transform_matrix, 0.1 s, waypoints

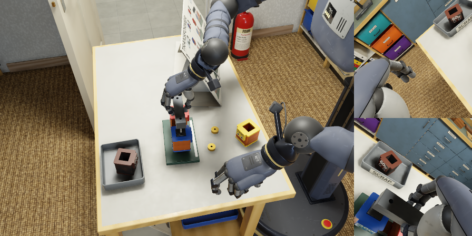R 564 18 164, 0 0 -100, 100 -6 0, 24, tips 16 26 124, 24 66 125, 7 66 125, -10 43 56, -22 42 51. L 473 326 202, 0 0 -100, -100 7 0, 81, tips 15 1 124, 24 -94 125, 6 -95 126, -10 -40 66, -21 -39 60. Base. Camera 664 689 888, -9 -66 -75, -99 17 -3
right matrix: 0.063 0.998 0.000 0.564 0.998 -0.063 0.001 0.018 0.001 0.000 -1.000 0.164; gripper: 0.024; thumb: 0.016 0.026 0.124; index: 0.024 0.066 0.125; middle: 0.007 0.066 0.125; ring: -0.010 0.043 0.056; little: -0.022 0.042 0.051
left matrix: -0.067 -0.998 0.001 0.473 -0.998 0.067 0.001 0.326 -0.001 -0.001 -1.000 0.202; gripper: 0.081; thumb: 0.015 0.001 0.124; index: 0.024 -0.094 0.125; middle: 0.006 -0.095 0.126; ring: -0.010 -0.040 0.066; little: -0.021 -0.039 0.060
base: 0.000 0.000 0.000

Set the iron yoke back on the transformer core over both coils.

right matrix: 0.068 0.998 0.004 0.563 0.998 -0.068 0.001 0.018 0.001 0.004 -1.000 0.167; gripper: 0.010; thumb: 0.017 0.052 0.116; index: 0.022 0.053 0.121; middle: 0.005 0.054 0.120; ring: -0.010 0.042 0.056
left matrix: -0.075 -0.997 -0.002 0.473 -0.997 0.075 0.002 0.326 -0.002 0.002 -1.000 0.203; index: 0.024 -0.095 0.125; ring: -0.010 -0.041 0.066
